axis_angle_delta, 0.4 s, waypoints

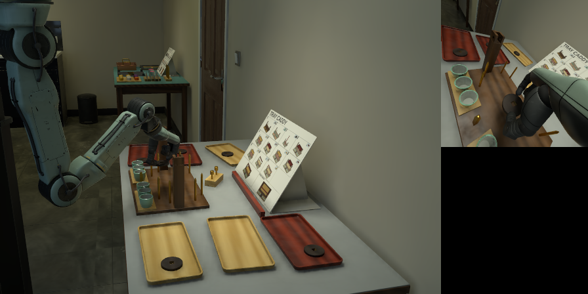R 338 373 117, -9 7 -99, 59 81 0, 31, tips 21 22 132, 22 90 133, 8 54 76, -13 52 68. Base. Camera 652 -1051 648, -7 95 -31, 100 8 2

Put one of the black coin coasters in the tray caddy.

position: -7.6 -0.6 -2.7; rotation: 0.04 0.13 0.99 5.7; gripper: 1.6; thumb: 0.0 0.5 -0.1; index: 0.1 -0.5 -0.1; middle: 0.0 0.0 0.0; ring: 0.0 -0.1 0.1
base: 0.0 0.0 0.0
